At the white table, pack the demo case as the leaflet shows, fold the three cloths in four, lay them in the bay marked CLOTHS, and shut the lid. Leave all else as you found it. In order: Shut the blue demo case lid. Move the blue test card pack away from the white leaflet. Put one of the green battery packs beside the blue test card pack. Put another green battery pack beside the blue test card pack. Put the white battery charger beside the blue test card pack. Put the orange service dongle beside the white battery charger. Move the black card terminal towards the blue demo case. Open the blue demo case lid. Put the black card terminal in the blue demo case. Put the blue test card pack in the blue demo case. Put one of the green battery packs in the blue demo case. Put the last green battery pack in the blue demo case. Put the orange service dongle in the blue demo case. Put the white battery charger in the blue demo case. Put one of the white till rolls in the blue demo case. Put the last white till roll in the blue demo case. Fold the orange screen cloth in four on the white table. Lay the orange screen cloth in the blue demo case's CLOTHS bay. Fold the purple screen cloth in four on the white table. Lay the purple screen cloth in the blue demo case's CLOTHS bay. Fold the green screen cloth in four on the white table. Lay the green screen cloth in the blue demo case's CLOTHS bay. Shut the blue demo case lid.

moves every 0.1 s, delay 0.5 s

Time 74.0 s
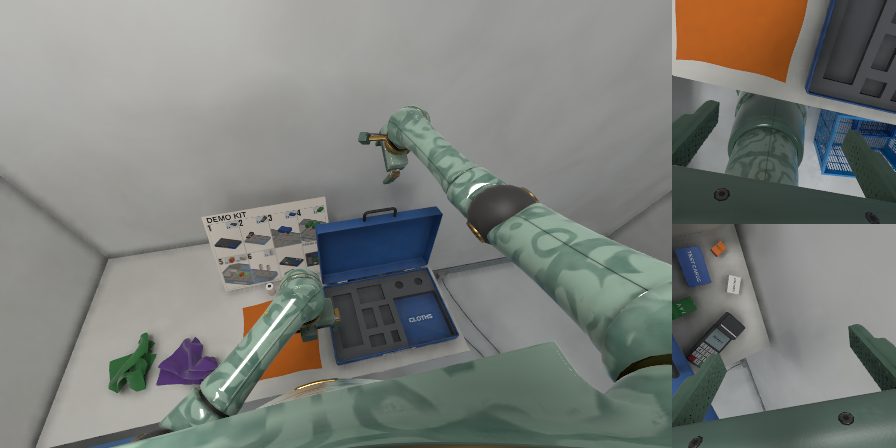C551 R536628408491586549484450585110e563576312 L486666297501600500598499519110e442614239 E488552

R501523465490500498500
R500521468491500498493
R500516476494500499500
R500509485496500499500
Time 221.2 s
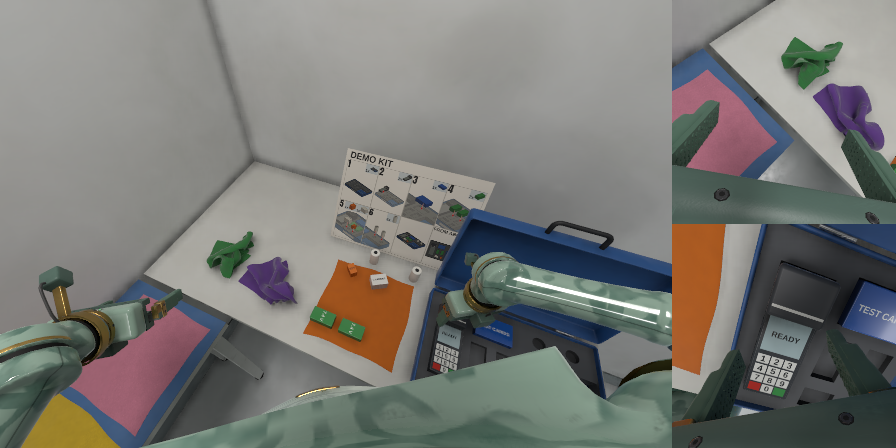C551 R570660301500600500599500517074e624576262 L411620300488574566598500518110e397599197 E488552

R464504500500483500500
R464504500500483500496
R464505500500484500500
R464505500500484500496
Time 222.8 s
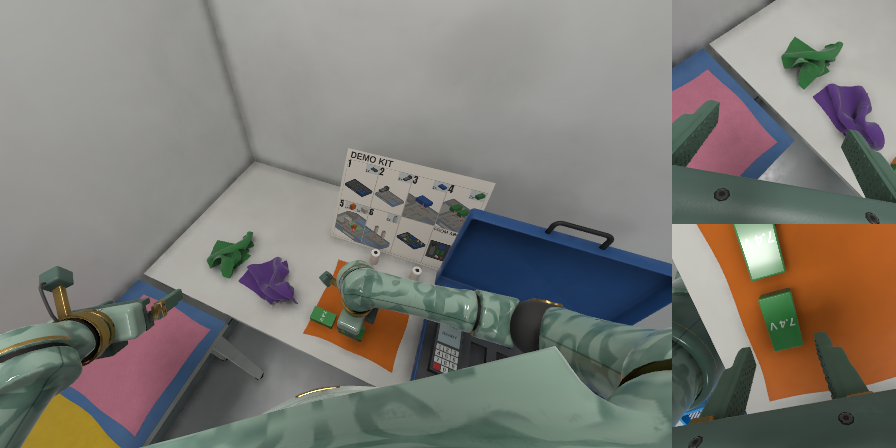C551 R511670302501600500542500591054e579604279 L411620300488574566598500518110e397599197 E488552

R500500500
R500503500
R500507500
R501512500
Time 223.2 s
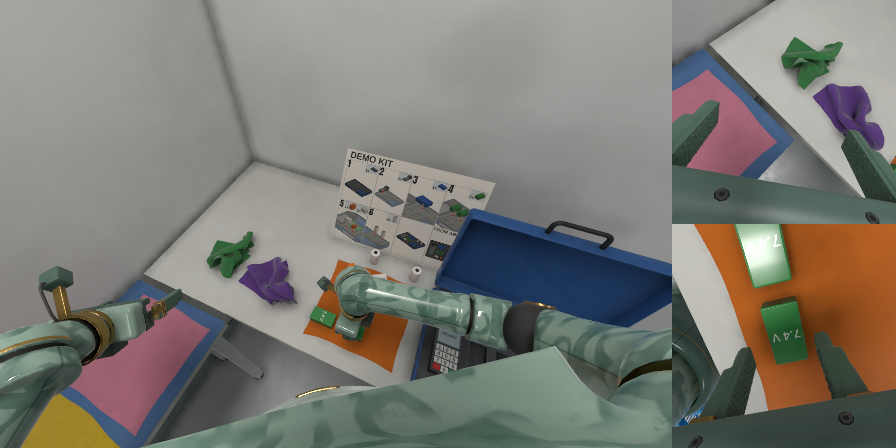C551 R510674302500600500541500591054e577605278 L411620300488574566598500518110e397599197 E488552

R502516500
R501516500
R501513501
R500509500
R500505500
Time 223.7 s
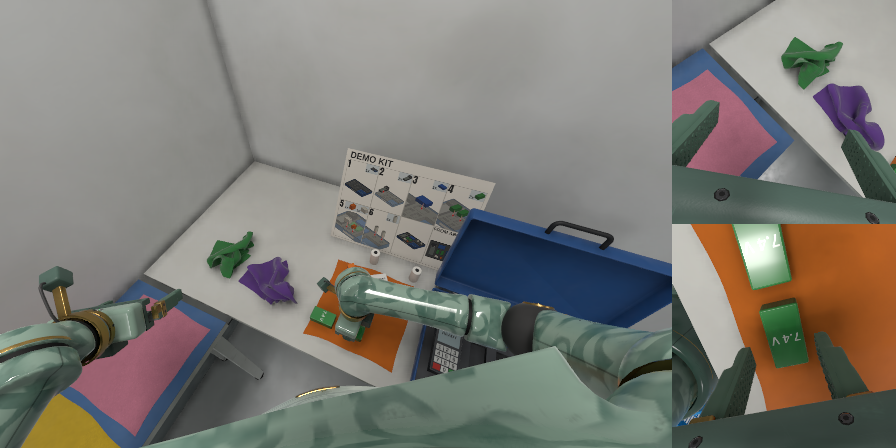C551 R510676303500600500541500591054e577605278 L411620300488574566598500518110e397599197 E488552

hold
R500500500
hold
hold
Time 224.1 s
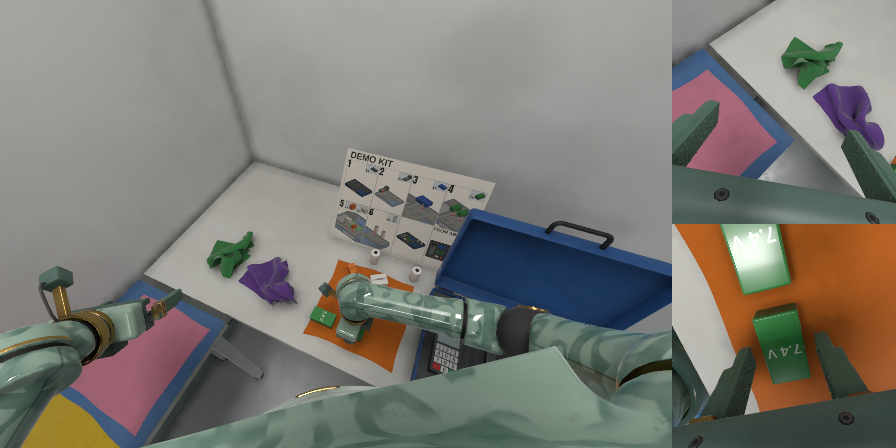C551 R511683303500600500541500591054e575606277 L411620300488574566598500518110e397599197 E488552

R500499500500500500496
hold
R500500500500501500496
hold
R500500500500500500496
hold
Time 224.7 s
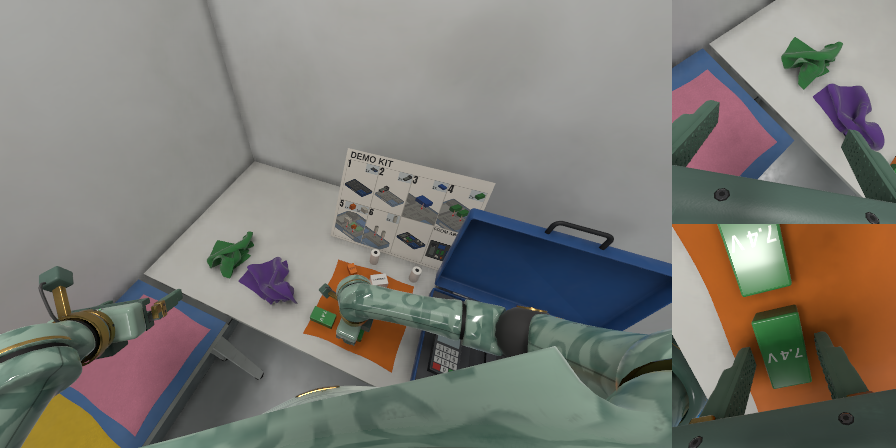C551 R511684303500600500541500591054e575606277 L411620300488574566598500518110e397599197 E488552

R500499500500500500496
hold
R500500500500500500496
hold
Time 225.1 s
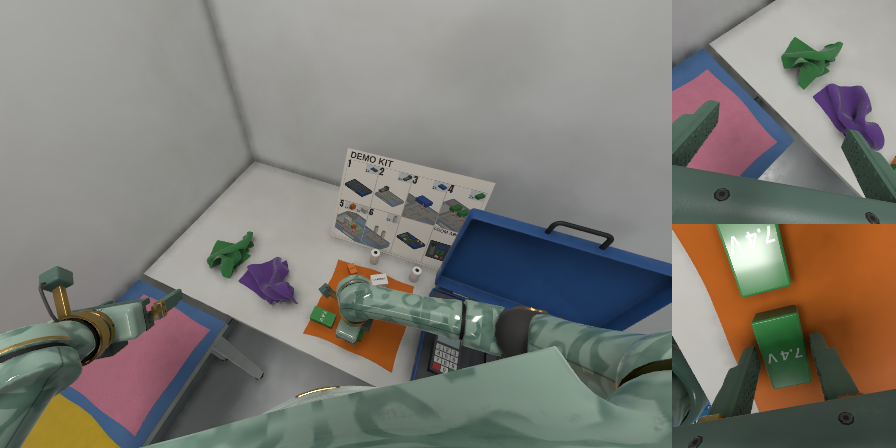C551 R511684303500600500542500591041e575606277 L411620300488574566598500518110e397599197 E488552

R500500500500500500496
hold
hold
hold
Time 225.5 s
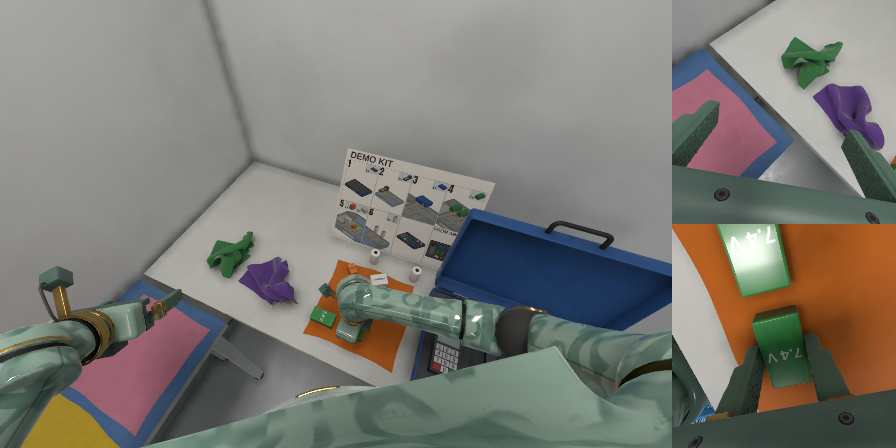C551 R511684303500600500542500591037e575606277 L411620300488574566598500518110e397599197 E488552

R500494499
R500487499
R501478500
R502469500500499500500
R506470499500496500500
R511475498500493500500
R519484497500490500500
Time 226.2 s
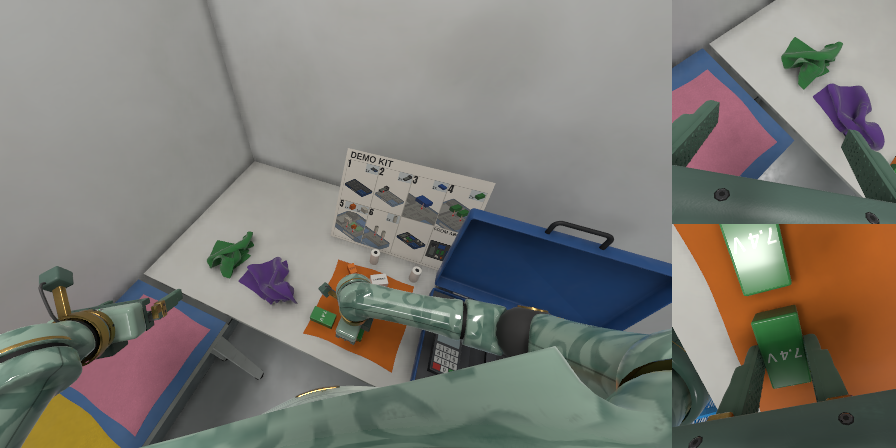C551 R511682302500600500541500591036e575606277 L411620300488574566598500518110e397599197 E488552

R525491495500486499500
R528495494499484499500
R529496494499484500500
R528497494500484500500
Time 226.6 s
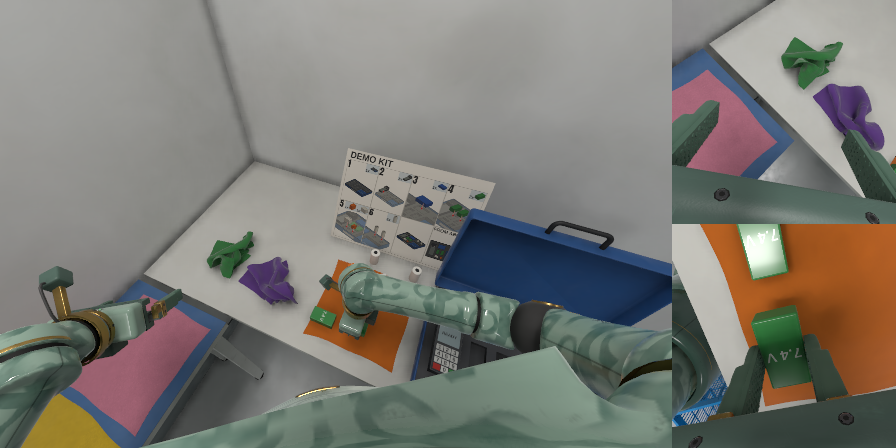C551 R513670302500600500538500593036e580604278 L411620300488574566598500518110e397599197 E488552

R528497494500484500500
R529496494500484499500
R529496495500484499500
R529496495500484500500
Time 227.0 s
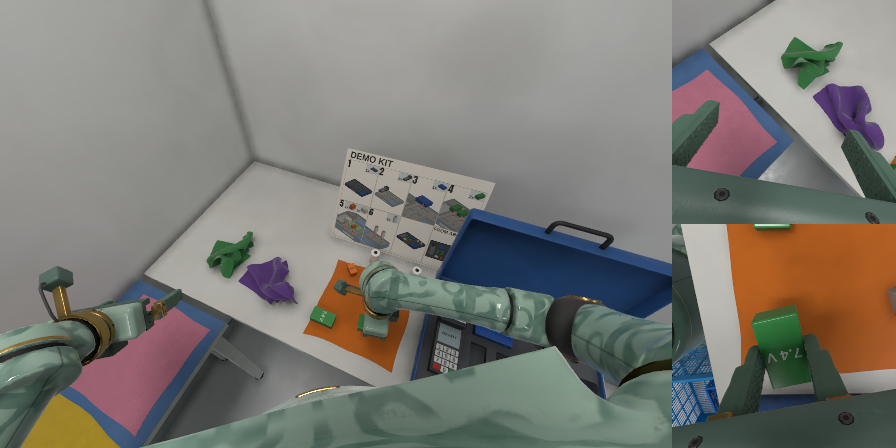C551 R524666300500600500517500599036e590600278 L411620300488574566598500518110e397599197 E488552

R529496494499483500500
R528497494499484500500
R528497494500484500500
R527498493500484499500
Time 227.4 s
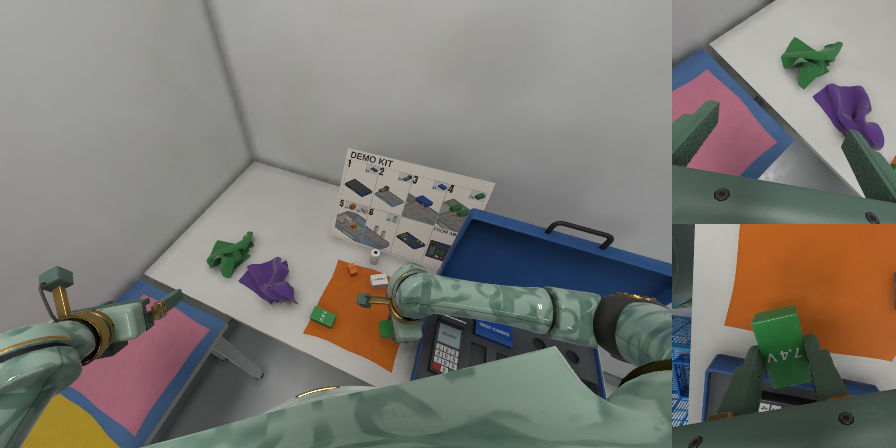C551 R536664297500600500492500600036e603593276 L411620300488574566598500518110e397599197 E488552

R526500492500484499500
R526500492500483500500
R526500493500483500500
R525501493500484500500
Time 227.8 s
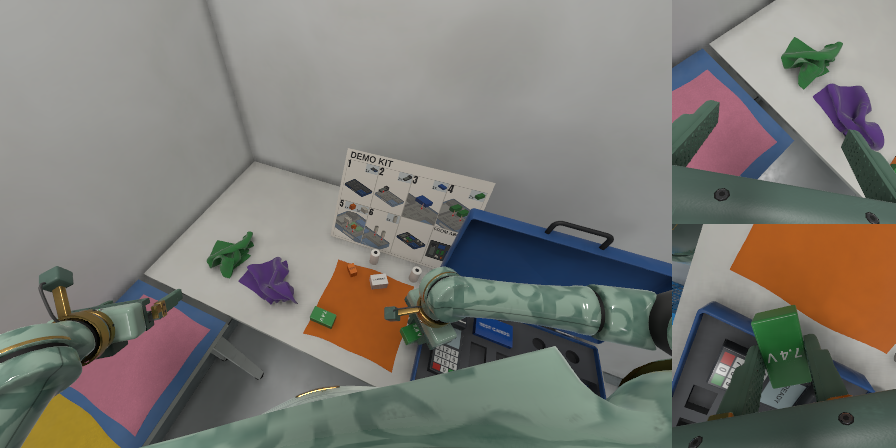C551 R549663295499600500467500594036e613585273 L411620300488574566598500518110e397599197 E488552

R526501492500484500500
R526500492500484500500
R526500492499484500500
R526501492500484499500
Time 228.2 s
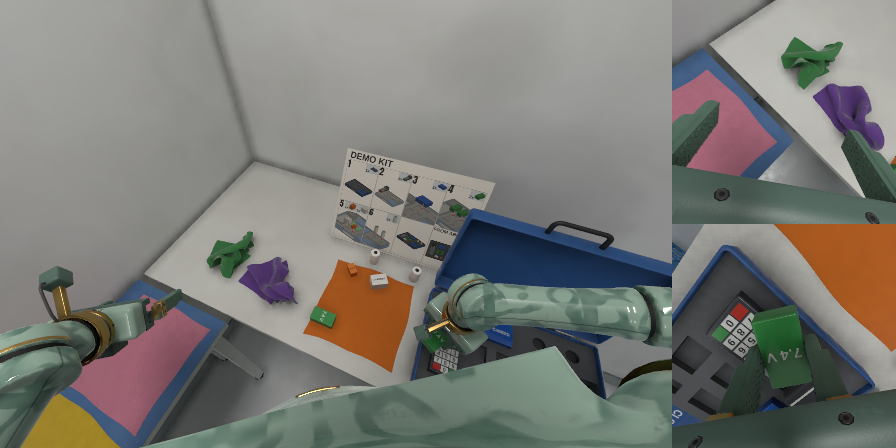C551 R561663291500600500444500583036e621576270 L411620300488574566598500518110e397599197 E488552

R525502493500484499500
R524506494500485500500
R522511494500488500500
R517515495500492500500
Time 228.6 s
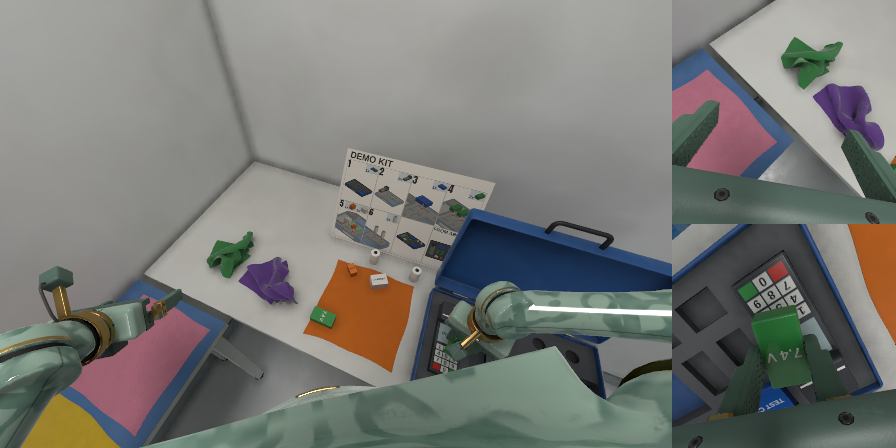C551 R573663288499600500425500566036e627567267 L411620300488574566598500518110e397599197 E488552

R511517497500495500500
R505516498
R501513499
R500509500
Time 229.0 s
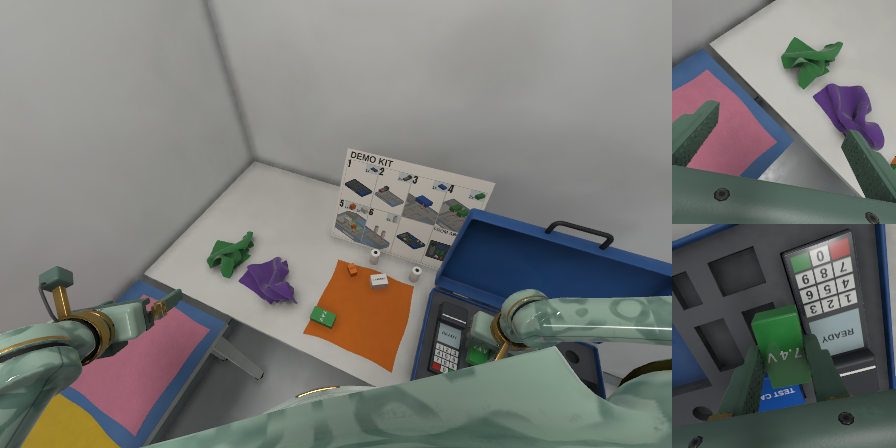C551 R584666285500600500412500547036e631560264 L411620300488574566598500518110e397599197 E488552

R499505500
R500502500
hold
hold
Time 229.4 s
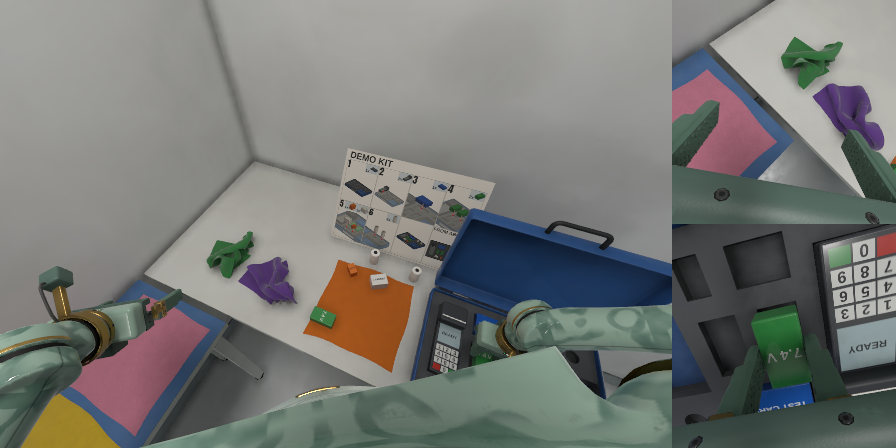C551 R588673283500600500409500541036e630562263 L411620300488574566598500518110e397599197 E488552

hold
R500500501
R500500502
R500501502
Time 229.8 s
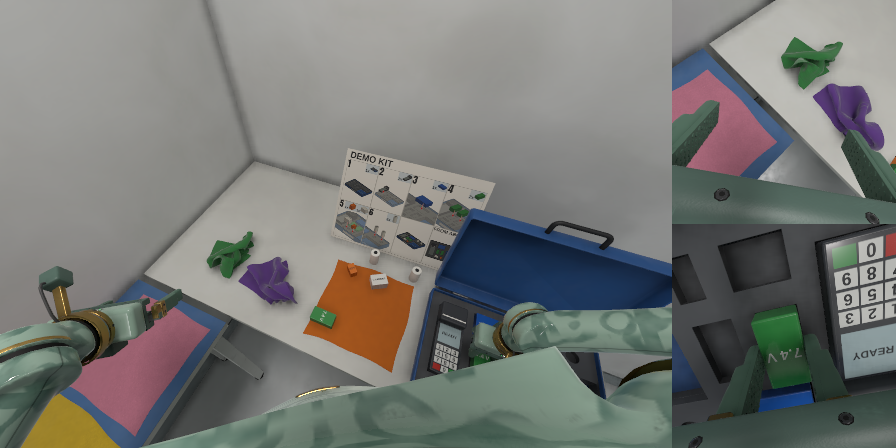C551 R587675283500600500409500541036e629564264 L411620300488574566598500518110e397599197 E488552

R501501501
R501502500
R500503500
R499504500
R499504500
R500504499
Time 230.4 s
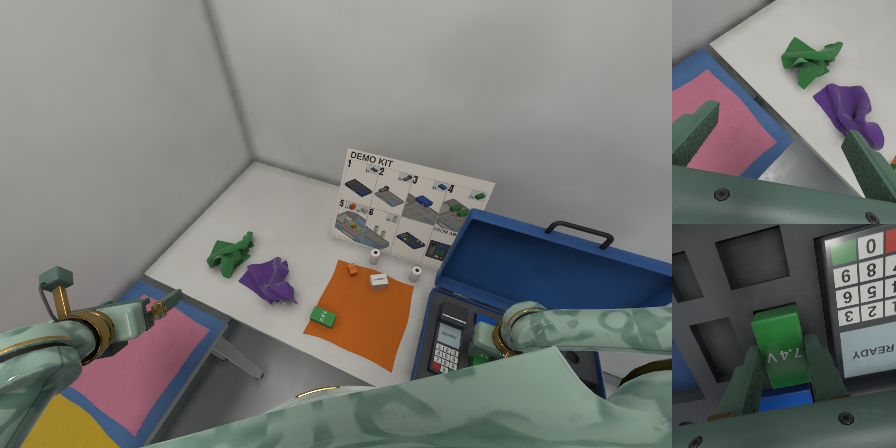C551 R588676284500600500409500541036e629565264 L411620300488574566598500518110e397599197 E488552

R500503500
R500503500
R500503500
hold
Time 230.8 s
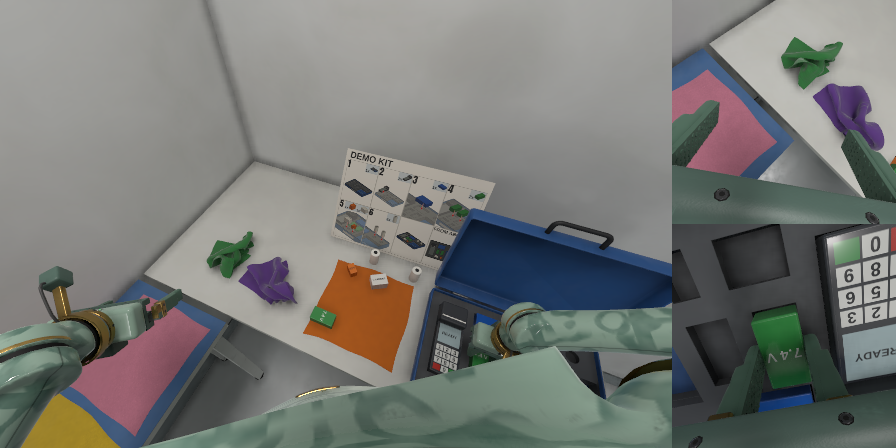C551 R588677284500600500409500541036e629566264 L411620300488574566598500518110e397599197 E488552

hold
hold
R500500500500500500510
hold
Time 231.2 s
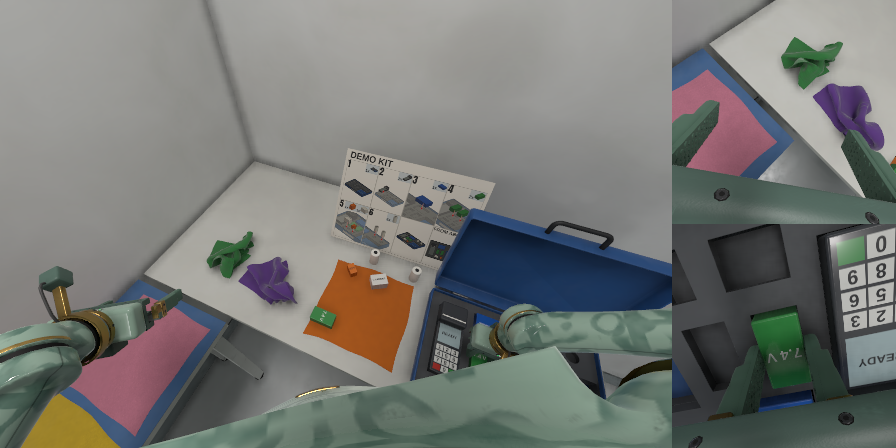C551 R588679284500600500409500541036e628567264 L411620300488574566598500518110e397599197 E488552

hold
hold
hold
hold
R500493500
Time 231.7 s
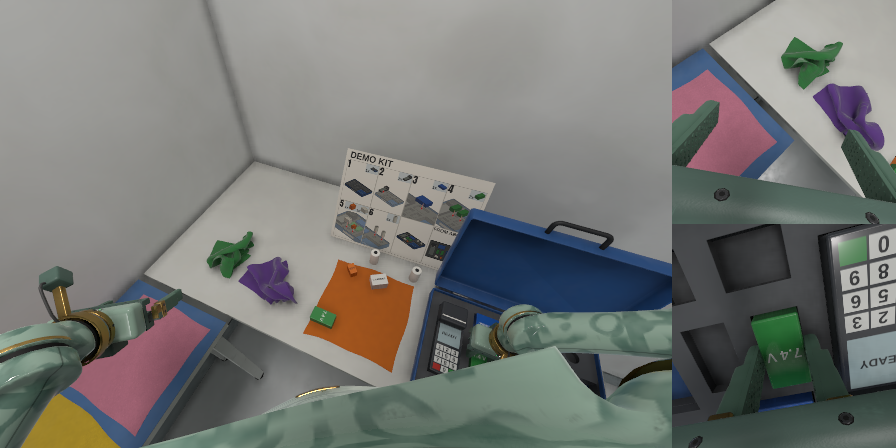C551 R588680284500600500409500541046e628568264 L411620300488574566598500518110e397599197 E488552

R500486500
R498477500500501500500
R495470501500503500500
R489474503500506500500
R482482505500510500503
R475489508500513500500
